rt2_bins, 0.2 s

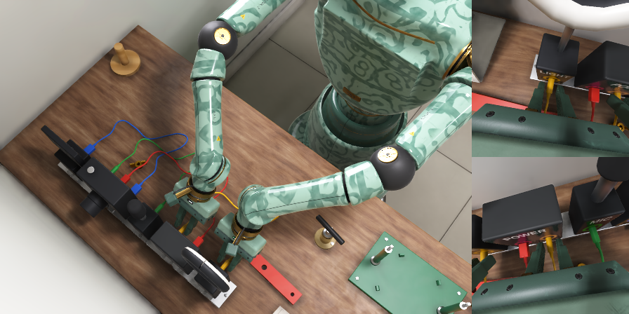R 743 -89 67, 59 1 -81, 1 -100 -1, 23. L 738 52 66, 57 2 -82, 2 -100 -1, 23. Base. Camera 862 254 1268, -26 -28 -92, -66 75 -4

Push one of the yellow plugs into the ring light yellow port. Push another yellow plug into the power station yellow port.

0 126 128 131 128 128 128 201 125 128 131 128 128 128 201 128 128 128
